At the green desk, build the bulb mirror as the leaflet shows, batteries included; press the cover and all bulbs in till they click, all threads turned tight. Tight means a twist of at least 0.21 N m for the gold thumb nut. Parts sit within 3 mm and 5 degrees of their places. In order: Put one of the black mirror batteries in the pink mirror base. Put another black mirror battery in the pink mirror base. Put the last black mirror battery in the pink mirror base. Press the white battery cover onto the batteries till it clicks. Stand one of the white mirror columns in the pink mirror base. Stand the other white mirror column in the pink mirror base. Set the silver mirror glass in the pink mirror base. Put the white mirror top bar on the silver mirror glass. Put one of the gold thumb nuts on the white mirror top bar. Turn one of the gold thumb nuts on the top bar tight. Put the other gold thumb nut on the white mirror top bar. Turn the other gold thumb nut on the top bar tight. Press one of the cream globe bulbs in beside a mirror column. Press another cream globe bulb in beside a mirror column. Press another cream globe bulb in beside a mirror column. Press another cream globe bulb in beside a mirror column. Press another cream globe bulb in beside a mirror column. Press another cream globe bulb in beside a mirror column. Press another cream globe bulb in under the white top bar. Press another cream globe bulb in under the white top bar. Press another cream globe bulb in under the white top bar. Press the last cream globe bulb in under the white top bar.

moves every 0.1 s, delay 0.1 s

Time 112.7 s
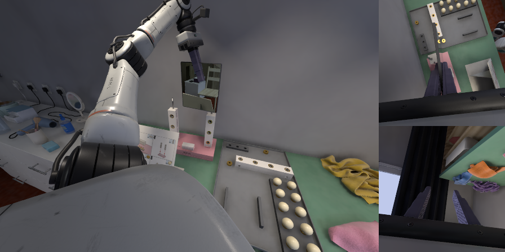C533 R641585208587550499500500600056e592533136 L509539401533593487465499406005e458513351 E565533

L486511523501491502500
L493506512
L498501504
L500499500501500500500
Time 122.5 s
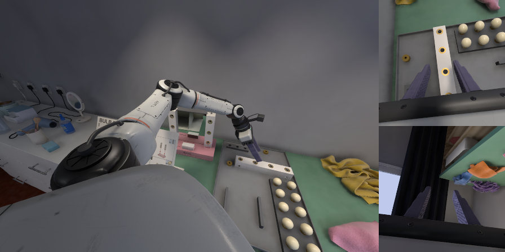C533 R641585208587550499500500600056e592533136 L587622366554582482469500405058e483540357 E565533

L501504499
L500500500
hold
L500501499
L504507498
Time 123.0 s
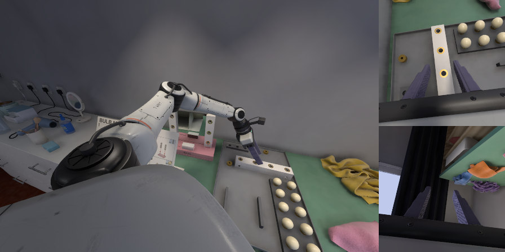C533 R641585208587550499500500600056e592533136 L587624366554582482469500405058e484541357 E565533

L507514496
L509516496
L509515497e512504497
L509513497
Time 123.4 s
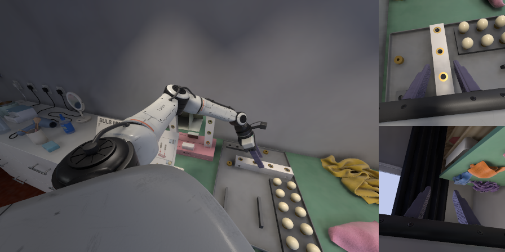C533 R641585208587550499500500600056e592533136 L591630364554582482469500405058e489543356 E565533

L508511498
L505507498
hold
hold
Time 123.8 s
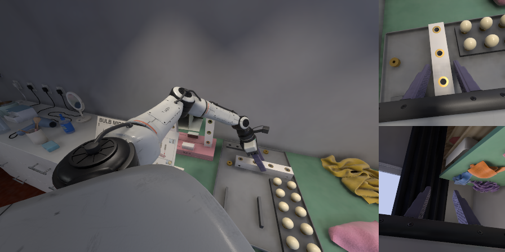C533 R641585208587550499500500600056e592533136 L593633363554582482469500405058e492545355 E565533

L499500501500499500460
L500500501500499500460
L500500500500500500460
hold
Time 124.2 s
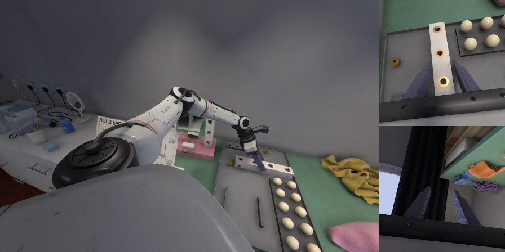C533 R641585208587550499500500600056e592533136 L593633364554582482470500405043e492545355 E565533

L500500500500500500460
L500500500500500500490
L500500500500500500490
L500500500500500500490
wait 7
L500501500
hold
hold
L500489500
L500476500
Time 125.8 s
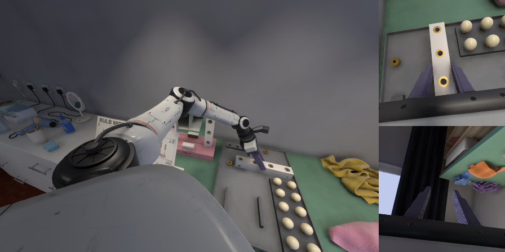C533 R641585208587550499500500600056e591533136 L593630364554582482470500405043e491544355 E565533

L503467498500501499500
L506467493500502497500
L517471479499503494500
L528475466497505490500e505495498
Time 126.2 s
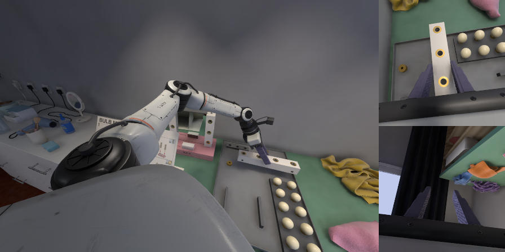C533 R641585208587550499500500600056e592533136 L598617357559578480466501406043e489539355 E565533

L532476458496507488500
L531474457496507488500
L529472456496507488500
L527471455496506488500
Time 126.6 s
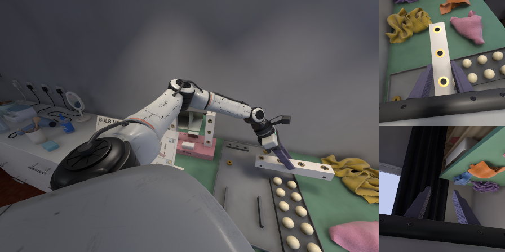C533 R641584208587550499500500600056e591533136 L610606341568567470458503409043e493539354 E565533

L525470455495505488500
L523468455495505487500
L521466456494505487500e508505498
L519465456494505487500
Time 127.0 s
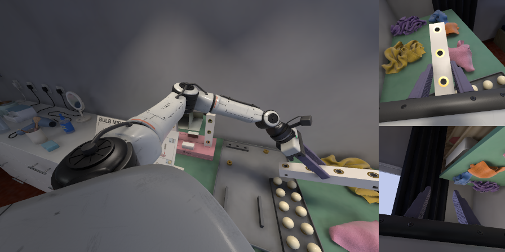C533 R641585208587550499501500600056e591533136 L621593322576551460452504413043e496541353 E565533

L517463456493505487500
L515462457493504487500
L513460458492503486500
L511458459492503486500
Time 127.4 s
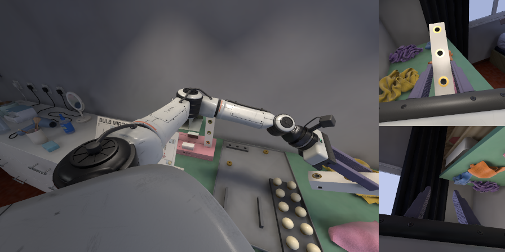C533 R641585208587550499500500600056e592533136 L628577303582531452448506415043e500546352 E565533

L508456461491503487500
L506453462490503487500
L504452465490501486500
L502450467490501486500
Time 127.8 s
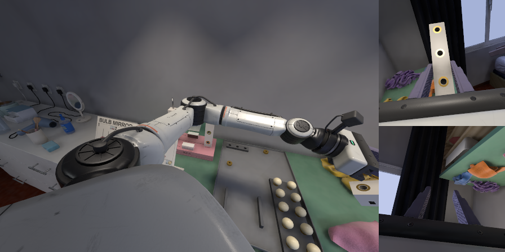C533 R641585208587550499500500600056e592533136 L631555285584504446446505416043e504553349 E565533

L499447471489501486500
L496445475487500486500
L494444479486499486500
L492444484486498486500
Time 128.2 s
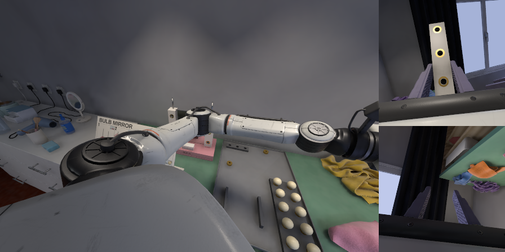C533 R641585208587550499500500600056e592533136 L630534275583480448447501415043e509562345 E565533

L489445490486497487500
L487446496486497487500
L485447502485496488500
L484450507485496489500
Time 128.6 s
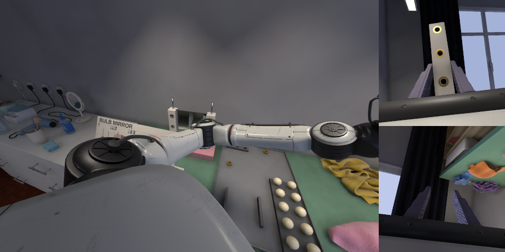C533 R641585208587550499500500600056e591533136 L624508274579452461452491413043e513570339 E565533

L482453513485495489500
L481456519485494489500
L479459525484493490500
L478463530484493491500
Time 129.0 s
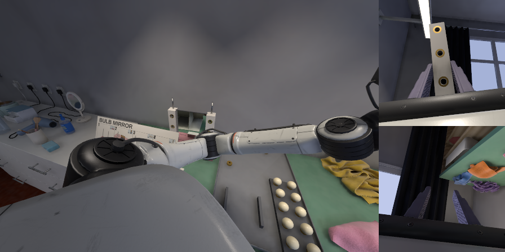C533 R641585208587550499500500600056e591533136 L616491281574436479457479412043e516576333 E565533

L477468535484493492500e502509491
L476472539484492492500e501508493
L474476542485491492500
L474481545485491493500
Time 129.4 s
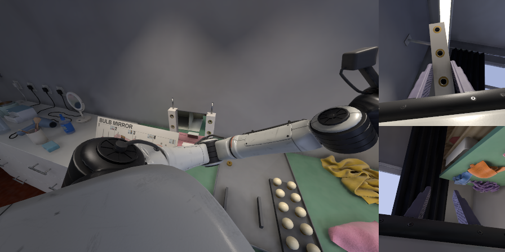C533 R641585208587550499500500600056e592533136 L606479298566425504464464414043e517580330 E565533

L474486549485491494500e500513490
L472490551484490494500e500512490
L472496552485489495500
L471500552485489495500
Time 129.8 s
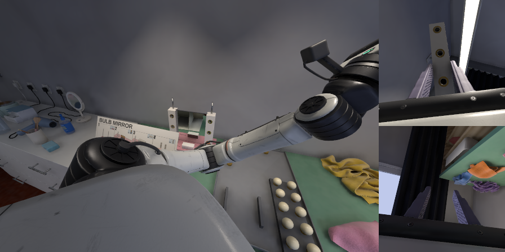C533 R641585208587550499500500600056e592533136 L594475320558424531473447420043e516584327 E565533

L471504553486490496500
L471508552486490496500e493508499
L470511550487489496500e492508500
L470515549487489497500e492509499
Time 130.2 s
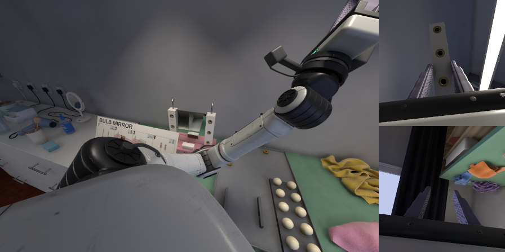C533 R641585208587550499500500600056e592533136 L580479343547430554481432429043e513588326 E565533

L470518548487489497500e491510498
L469521547487489497500e490510498
L469524545488489498500e489510498
L468526543488489498500e489511498
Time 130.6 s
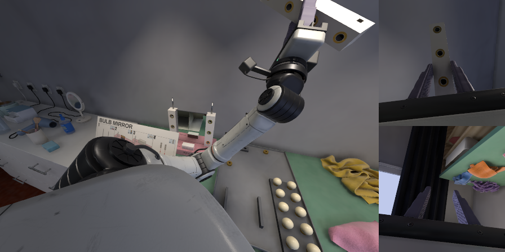C533 R641585208587550499500500600056e592533136 L565489365532442575490419442043e508593326 E565533

L468528541488489498500e489511497
L467530539489489498500e488511496
L466532536489489498500e487511495
L466534534489489498500e487511495
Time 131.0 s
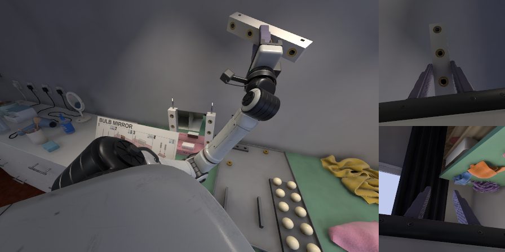C533 R641585208587550499500500600056e592533136 L552501380519454587495411454043e502598324 E565533

L466535532489489499500e487511494
L465536530489488499500e487512494
L463538527489488498500
L463539525490489498500
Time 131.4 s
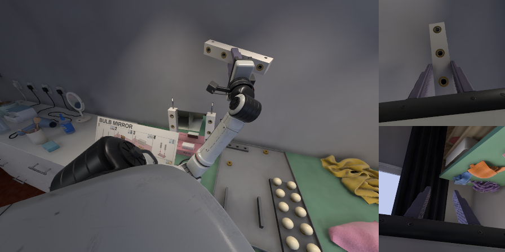C533 R641585208587550499500500600056e592533136 L536518393503469595499405469043e496603321 E565533

L462539522490489499500
L461540519490488499500e486510491
L461541515490488499500e486510491
L460542513490488499500e487510489
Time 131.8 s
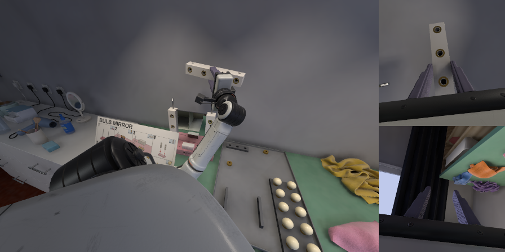C533 R641585208587550499500500600056e592533136 L517538402483486598502401486043e490608317 E565533

L459542509490488498500e488510487
L461539506491488498500e489509487
L468532503493491499500e491507489
L477523502494493499500e494505493
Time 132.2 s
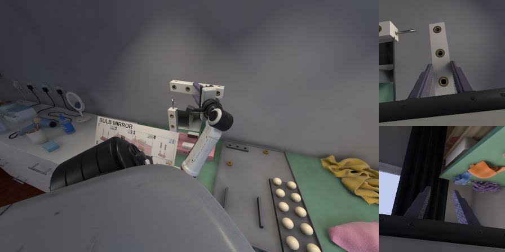C533 R641585208587550499500500600056e592533136 L503552405470497595501400497043e485612311 E565533

L488511500
L496503500
hold
hold
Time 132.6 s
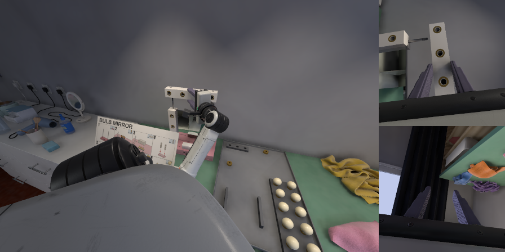C533 R641585208587550499500500600056e592533136 L500555405467500594500400500043e484612310 E565533

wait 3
L501499500
hold
hold
L500499499
hold
L501502499
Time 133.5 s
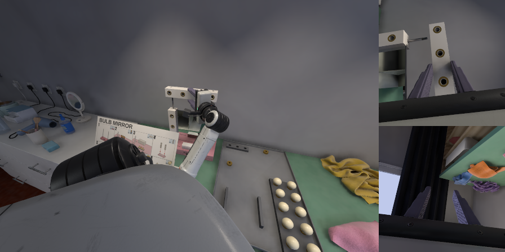C533 R641585208587550499500500600056e592533136 L500555405467500594500400500043e484612310 E565533

L502508498
L502511498
L501510499
L501507500
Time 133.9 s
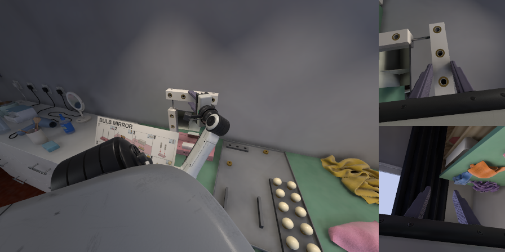C533 R641585208587550499500500600056e592533136 L501559404467499594499400499043e483613308 E565533

L501506500
hold
hold
L501501500498500502500
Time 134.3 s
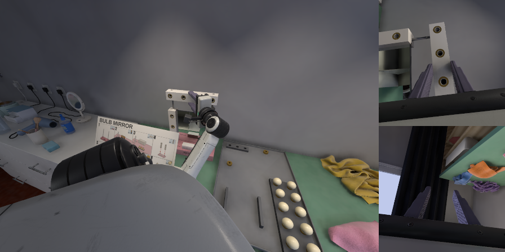C533 R641585208587550499500500600056e592533136 L501559404467498594499400498043e482614307 E565533

L501497500498500503500
L501497501
L500499501
L499500500
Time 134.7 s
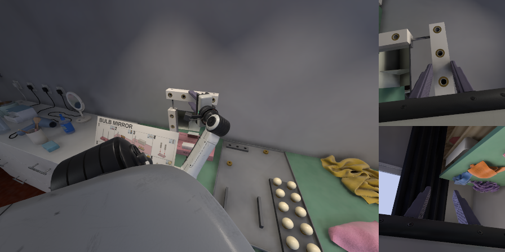C533 R641585208587550499500500600056e592533136 L501558404467499594501400500043e483613308 E565533

L499500499
L500499498
L501499498
hold
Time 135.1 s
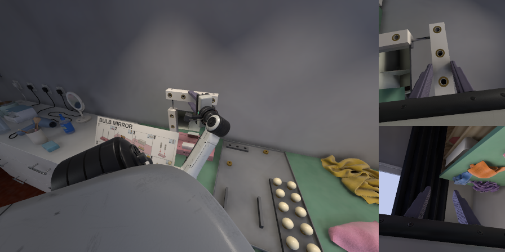C533 R641585208587550499500500600056e592533136 L501558404466499594502400499043e483613308 E565533

L502499499
L502499500
L501499501
L500499501
L499499501
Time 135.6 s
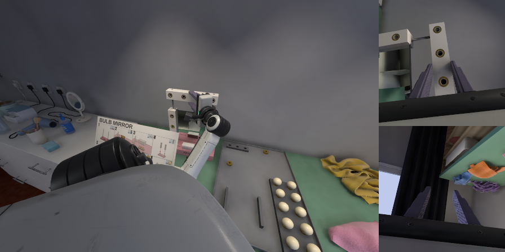C533 R641585208587550499500500600056e592533136 L501558405467499594502400500043e483613308 E565533

L498499500
L498499498
L499500497
L500500497
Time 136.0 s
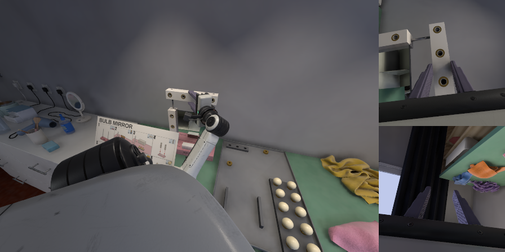C533 R641585208587550499500500600056e592533136 L500558404466499594501400499044e483613308 E565533

L502499497
L503499498
L502500499
L500501500
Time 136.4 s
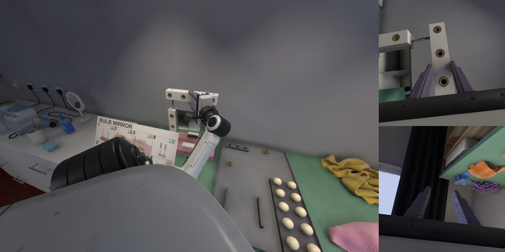C533 R641585208587550499501500600056e592533136 L501558404466499594501400499044e484613308 E565533

L499502500e493501501
L499503500
hold
L500501498500500500500
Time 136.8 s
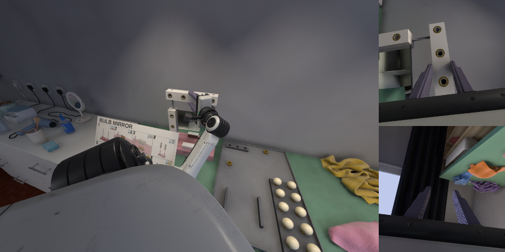C533 R641585208587550499500500600056e592533136 L501559404466498594502400499043e482614308 E565533

hold
L501500499
L502500500499502500500
L502500501
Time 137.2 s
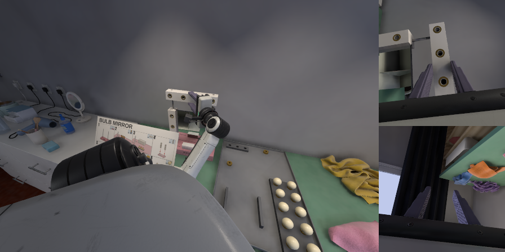C533 R641585208587550499500500600056e592533136 L501559404466498594502400499043e482614308 E565533

L501500501500502499500
hold
L500500498500500500500
L500499497500498500500
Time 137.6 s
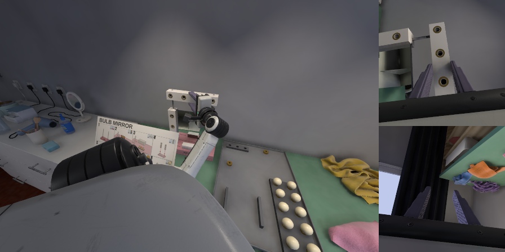C533 R641585208587550499500500600056e592533136 L501559404467499594501400499044e482614308 E565533

L499499497500498500500
hold
L498499498
L498499499500500500500
L499500499
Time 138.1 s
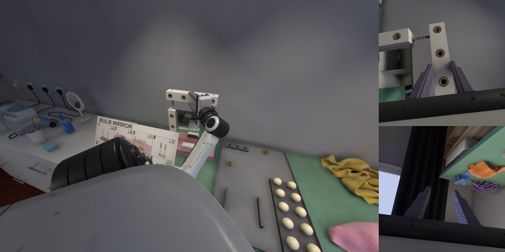C533 R641585208587550499500500600056e591533136 L501560405467499594501400500043e482614307 E565533

L500500498
L500501498
L500502498500500499500
hold
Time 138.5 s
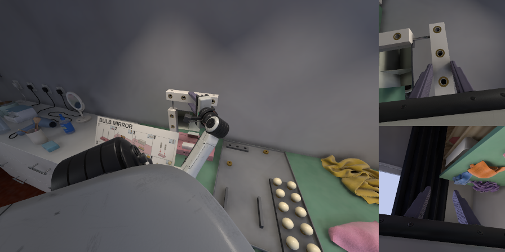C533 R641585208587550499500500600056e592533136 L501560404467499594500400499043e482614307 E565533

hold
hold
L499503499
L499508499
L500510499500500500500
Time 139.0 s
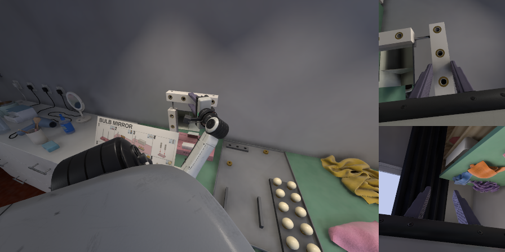C533 R641585208587550499500500600056e592533136 L501562405467499594500400499043e481614306 E565533

L500509499
L500506499
hold
hold
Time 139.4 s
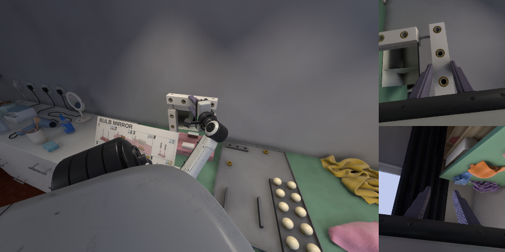C533 R641585208587550499500500600056e592533136 L501565405467500594500400500043e480615304 E565533

hold
L500507498
L500514498e492503495
L499517499e491503494
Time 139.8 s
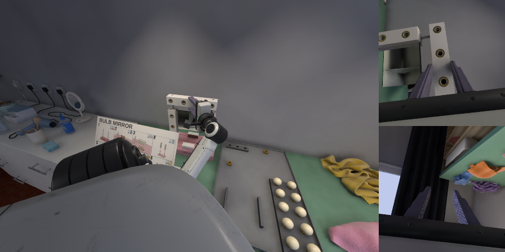C533 R641585208587550499500500600056e592533136 L501569405467500595500400499044e478616303 E565533

L499516499e493502493
L500513498e494502494
L500510498e496501496
L500506498
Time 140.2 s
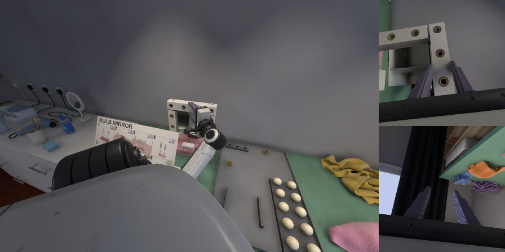C533 R641585208587550499500500600056e592533136 L501574404467499595500400499043e475617301 E565533

hold
hold
L499501498499500500512
hold
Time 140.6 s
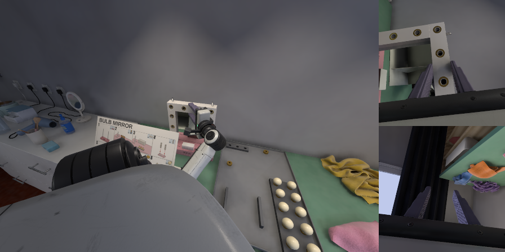C533 R641585208587550499501500600056e592533136 L501574405467500595500400500043e476617301 E565533

hold
hold
L501500498500500500500
L505500488
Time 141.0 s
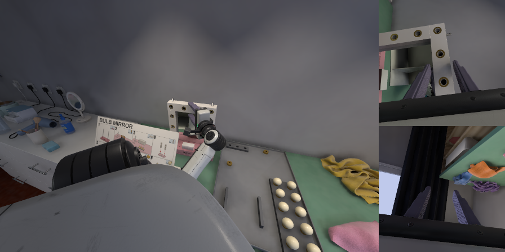C533 R641585208587550499500500600056e592533136 L501574404467500594500400500056e476617300 E565533

L509497478500500501483
L510481479500500503500
L510463486499500504500e521494511
L511452492499501505500e529489522
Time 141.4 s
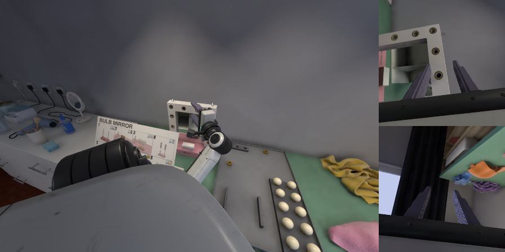C533 R641585208587550499501500600056e592533136 L506563395468500595504400501038e481617299 E565533

L512448495499501506500e534485526
L514448496498499507500e541480527
L518450496498498506500e546474525
L525457495496496504500e552468520
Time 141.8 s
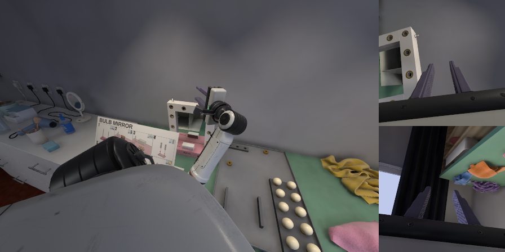C533 R641585208587550499501500600056e592533136 L511544394467500594512401504039e499608311 E565533

L531465494494494501500e555462513
L534484493492491496500e550462503
L533503492491489492500e542467493
L528516493491489490500e538473481
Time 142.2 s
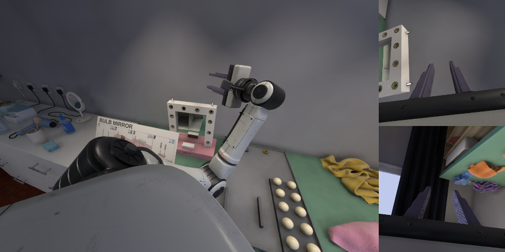C533 R641585208587550499501500600056e592533136 L525536391455513588506402517039e521592313 E565533

L523523494491490489500e535476473
L520527494490491488500e529477475
L518528493490491487500e522478484
L515529494490491487500e519478486
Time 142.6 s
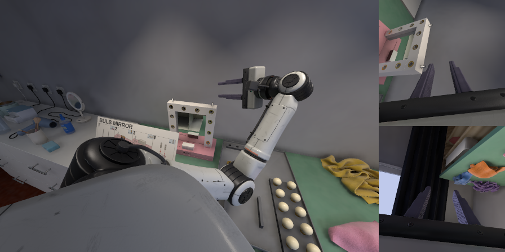C533 R641585208587550499501500600056e592533136 L534547388446534577485406530039e533581304 E565533

L514530495490492487500e516479488
L514531494490492486500
L512531494490492486500
L511531494489493486500
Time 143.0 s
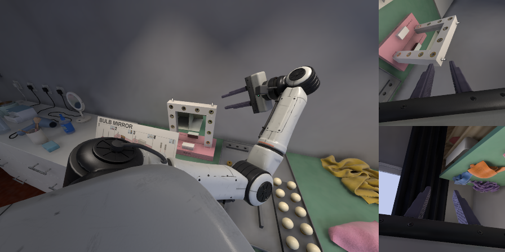C533 R641585208587550499500500600056e592533136 L540560386446555564462417540039e539573301 E565533

L510531493489493486500
L510531493489493486500e506487496
L510532493489494486500e506488495
L509533493489494486500e504491497
